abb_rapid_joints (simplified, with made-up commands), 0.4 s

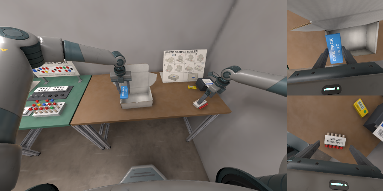R joints 87 71 -102 95 88 -69 -1, 581 -518 74, 9 5 -99, 43 -90 0, 128. L joints 104 21 -120 90 102 -66 66, 655 102 131, 3 1 -100, 4 -100 -1, 57. Torso joints 801. Base. Head -4 47. Camera 136 -9 645, 67 -5 -74, -7 -100 0
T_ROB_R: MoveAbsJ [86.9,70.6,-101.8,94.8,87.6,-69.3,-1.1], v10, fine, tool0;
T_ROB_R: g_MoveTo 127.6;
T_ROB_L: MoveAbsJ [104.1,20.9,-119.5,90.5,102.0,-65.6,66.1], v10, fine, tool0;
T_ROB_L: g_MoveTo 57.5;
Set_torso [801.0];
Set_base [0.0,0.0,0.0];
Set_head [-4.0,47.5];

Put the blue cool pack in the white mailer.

T_ROB_R: MoveAbsJ [87.0,70.6,-101.8,94.9,87.6,-69.3,-1.0], v10, fine, tool0;
T_ROB_L: MoveAbsJ [96.5,16.4,-120.8,84.0,97.8,-61.1,67.4], v200, fine, tool0;
T_ROB_L: g_MoveTo 49.5;
Set_base [0.1,-0.1,0.0];
